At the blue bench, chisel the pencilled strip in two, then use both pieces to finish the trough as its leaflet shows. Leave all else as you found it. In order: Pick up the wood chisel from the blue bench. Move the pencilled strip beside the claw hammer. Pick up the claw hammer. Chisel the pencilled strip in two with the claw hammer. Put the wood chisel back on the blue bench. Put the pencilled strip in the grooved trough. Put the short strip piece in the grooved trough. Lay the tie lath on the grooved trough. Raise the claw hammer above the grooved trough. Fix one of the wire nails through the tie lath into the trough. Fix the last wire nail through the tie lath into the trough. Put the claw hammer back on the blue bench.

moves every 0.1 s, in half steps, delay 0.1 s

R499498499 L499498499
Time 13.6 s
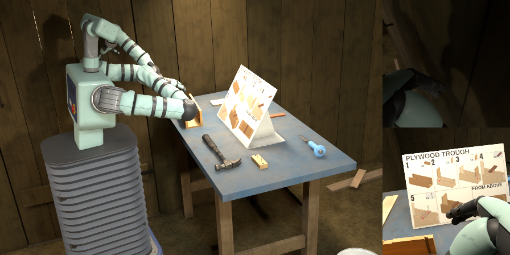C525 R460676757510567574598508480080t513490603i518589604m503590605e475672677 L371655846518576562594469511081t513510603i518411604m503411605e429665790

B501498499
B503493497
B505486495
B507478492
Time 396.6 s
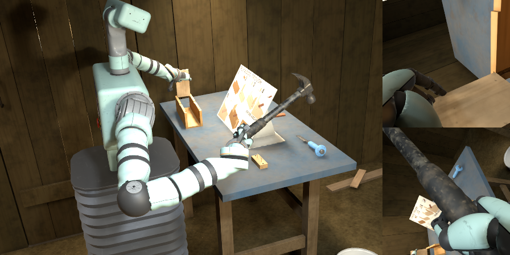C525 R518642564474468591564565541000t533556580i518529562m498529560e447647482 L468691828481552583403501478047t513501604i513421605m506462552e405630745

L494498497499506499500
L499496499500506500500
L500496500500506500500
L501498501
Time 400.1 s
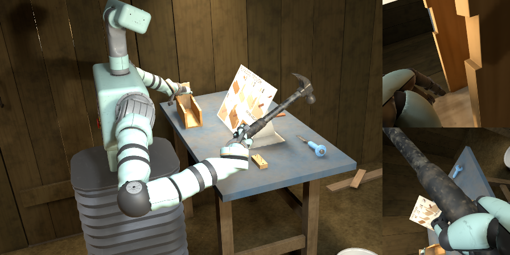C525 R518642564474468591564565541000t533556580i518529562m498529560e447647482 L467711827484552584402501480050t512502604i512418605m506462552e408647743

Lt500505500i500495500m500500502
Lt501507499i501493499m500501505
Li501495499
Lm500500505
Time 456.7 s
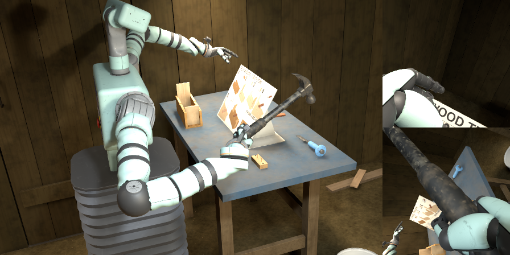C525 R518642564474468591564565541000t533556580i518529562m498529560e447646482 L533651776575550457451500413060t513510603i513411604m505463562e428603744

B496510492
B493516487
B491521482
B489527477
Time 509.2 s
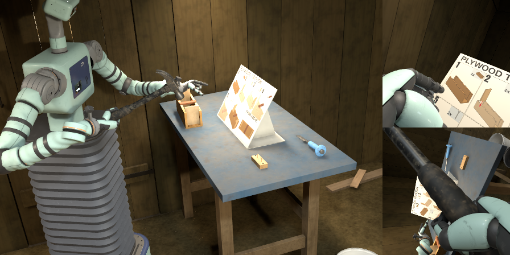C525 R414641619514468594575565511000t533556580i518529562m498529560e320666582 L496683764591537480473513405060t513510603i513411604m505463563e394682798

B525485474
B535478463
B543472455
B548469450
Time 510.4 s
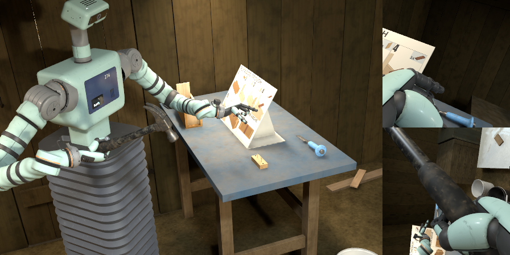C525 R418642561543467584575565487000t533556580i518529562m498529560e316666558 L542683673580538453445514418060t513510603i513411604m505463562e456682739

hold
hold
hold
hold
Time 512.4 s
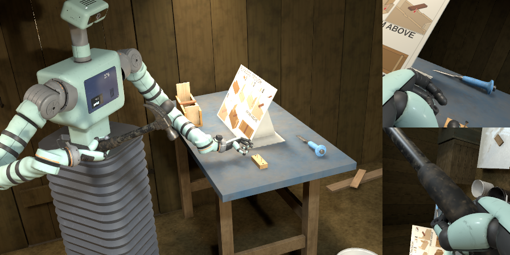C525 R418641562543468584575565487000t533556580i518529562m498529560e317666557 L542725676580537454446513417013t514479591i514443592m505463562e449690729

L503516500t500503499i501506498m500500499
Lt500504500i500501500m501500500
R499494504 Lt500499500
L499498504t501493498i501506498m500500499
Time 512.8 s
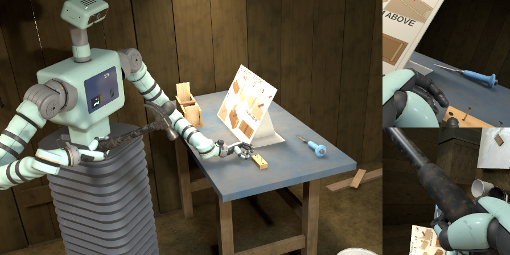C525 R418641562543468584575565487000t533556580i518529562m498529560e317666557 L543729675580537454446513417010t514478590i515447591m505463562e449690726

Lt500499500i500499500m500500501
Lt500498499i500501499m499500500
Lt500501501i499496501m500500501
Li499498501
hold
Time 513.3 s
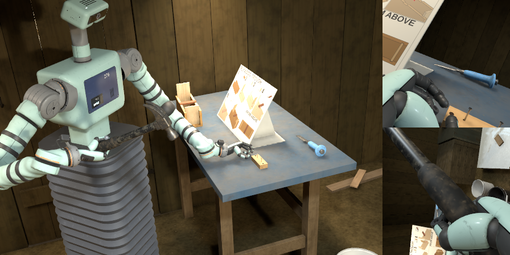C525 R418642562543468584575565487000t533556580i518529562m498529560e317666557 L543729675580538454446513417007t515475590i515447591m505463562e449690727

hold
hold
L499498501
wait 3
L504498499
L511498495
L513498493
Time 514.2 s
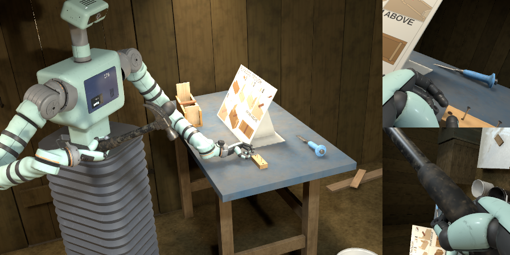C525 R418641562543468584575565487000t533556580i518529562m498529560e317666557 L543729674580538454446513417008t515475591i515446592m505463562e450690726

L511498495
L511498495
L511498495
L511498495
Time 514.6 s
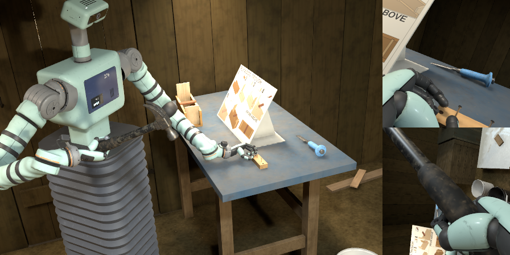C525 R418642562543468584575565487000t533556580i518529562m498529560e317666557 L546730672580538454446513417008t515475591i515446592m505463562e452690723

L510500496
L506498497
hold
hold
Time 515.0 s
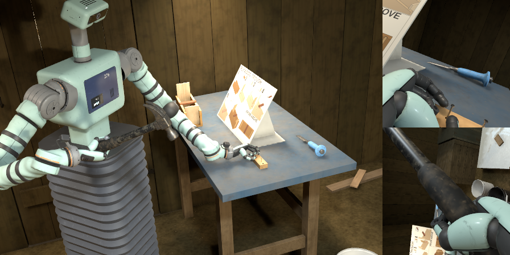C525 R418642562543468584575565487000t533556580i518529562m498529560e317666557 L548730671580538454446513417008t515475591i515446592m505463562e454689720

hold
Lt500495500i501505500
hold
Li501505500
Li500505500
Lt500498500i500505500
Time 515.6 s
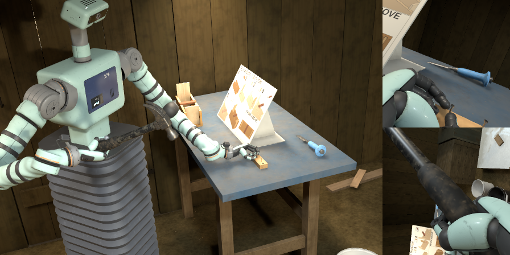C525 R418642562543468584575565487000t533556580i518529562m498529560e317666557 L548730671580538454446513417001t515471591i516451592m505463562e454689720

Lt500498500i501505500
Lt500497500i501504500
Lt500496500
Lt500496500i500501500
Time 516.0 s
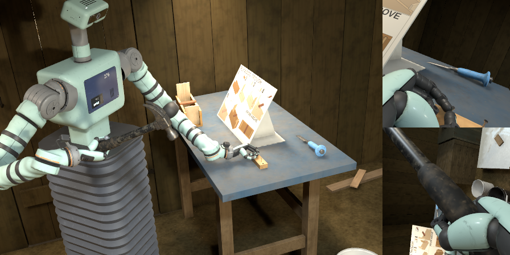C525 R418642562543468584575565487000t533556580i518529562m498529560e317666557 L548730671580538454446513417000t515468591i516456592m506463562e454689720

Lt500497498i500504497
Li501505496m500500498
Lt500496497i501507496
Lt501494497m500500497
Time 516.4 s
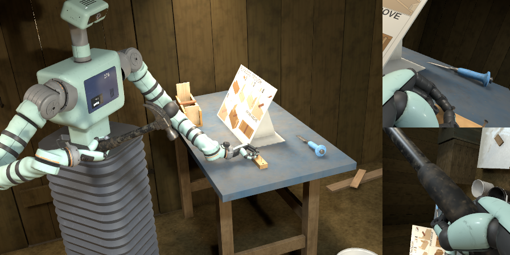C525 R418642562543468584575565487000t533556580i518529562m498529560e317666557 L548730671580538454446513417000t515467591i516457592m506463562e454689720

Li501507496
Lt502493496i502508495m500500498
Lt501492496m500500497
Li501508494
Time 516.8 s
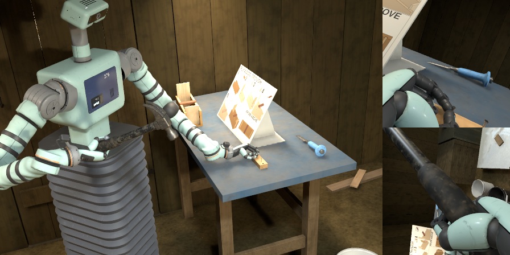C525 R418642562543468584575565487000t533556580i518529562m498529560e317666557 L548730671580538454446513417000t515467591i517457592m506463559e454689720

Lt502491496i502509494m500500497
Lt502491495
hold
Li502510493m500500498
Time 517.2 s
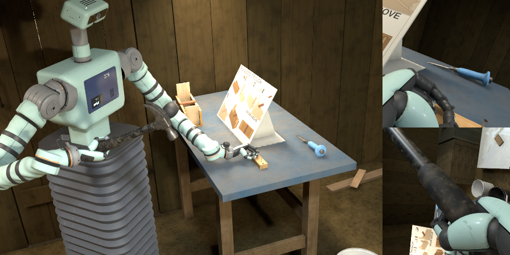C525 R418642562543468584575565487000t533556580i518529562m498529560e317666557 L548730671580538454446513417000t514467590i516457592m506463556e454689720

L499496504
L498492507
L498488507m500499499
L497486506t502488494i502511492m500499499
L499484504t503486492i503513490e506496509
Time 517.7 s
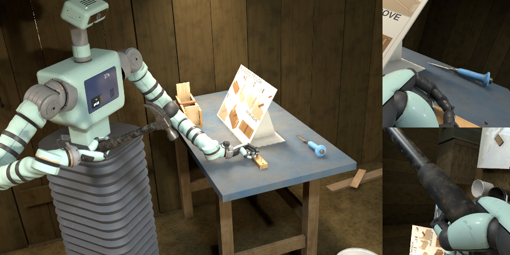C525 R418642562543468584575565487000t533556580i518529562m498529560e317666557 L548729671580538454446513417000t514467590i516458592m506463554e453689721

L499482504
L500478506t503485491i503513489
L499476504t502487492i503512490
L497472503t502490494i502510492m500500501
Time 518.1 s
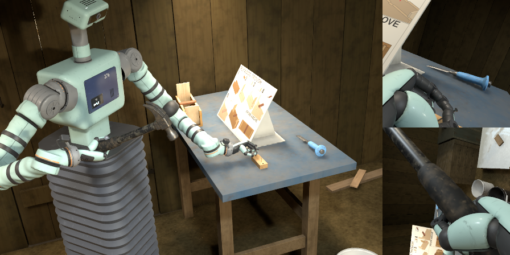C525 R418642562543468584575565487000t533556580i518529562m498529560e317666557 L548726672580538454446513417000t514465590i516459591m506462553e454689723

L497468503t502493496i502506495
L500472503t502494497i502507495
Lt501497499i501504497
L500494503500500497500m500501502
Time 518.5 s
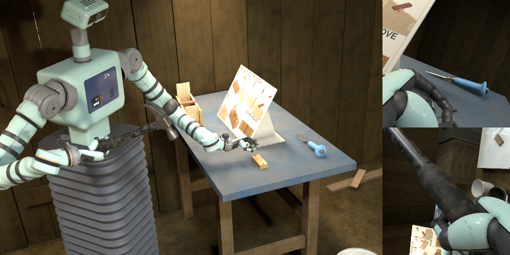C525 R418642562543468584575565487000t533556580i518529562m498529560e317666557 L548720672580538454446513417000t514465590i516458591m506462554e454688726

Lm500501503
hold
L496500501497504500500
L493502498494514500500m500500501
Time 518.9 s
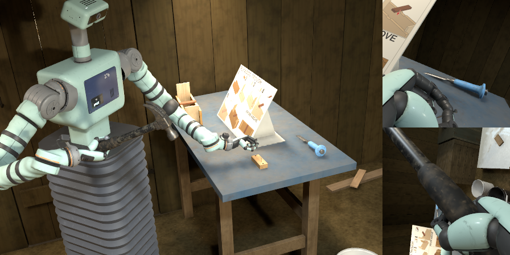C525 R418642562543468584575565487000t533556580i518529562m498529560e317666557 L548720672581537454446513417000t514465590i516458591m506463556e454688726

L489502497493522501500
L489504497492524500500
L489504497492524500500
L492502497492526500500
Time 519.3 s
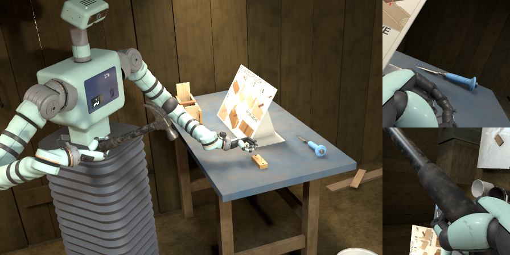C525 R418642562543468584575565487000t533556580i518529562m498529560e317666557 L546721670573535441435509424000t514465590i516458592m506463557e453687731

L490504496492526500500
L490504496492524500500m500500501
L492502497492524500500
L492502497492524500500
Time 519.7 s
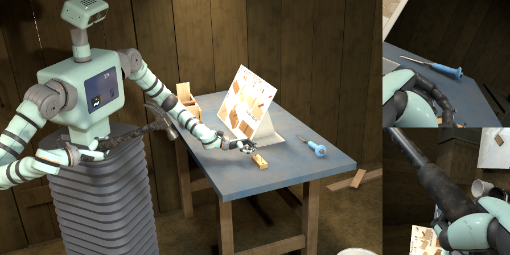C525 R418642562543468584575565487000t533556580i518529562m498529560e317666557 L544722668561531427422505437000t514465590i516458592m506463557e453685736

L490504496493524501500
L490504496493524501500
L492504497492522500500
L493508498494518500500
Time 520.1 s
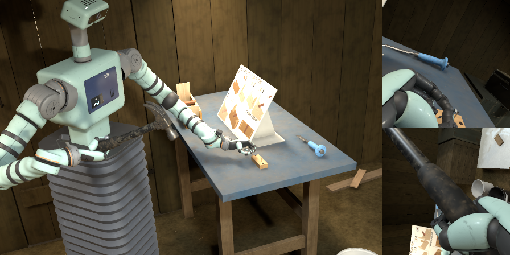C525 R418641562543468584575565487000t533556580i518529562m498529560e317666557 L542723666546526415412501452000t514465590i516458591m506463558e454684739

L494512500497510500500
L499516501497504500500
L500514503
L503510503
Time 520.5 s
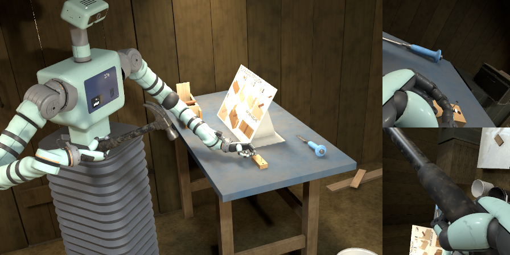C525 R418641562543468584575565487000t533556580i518529562m498529560e317666557 L541726666539524411408500460000t514465590i516458591m506463558e454684738

L507504504
L508500506
L508496506
L507496504
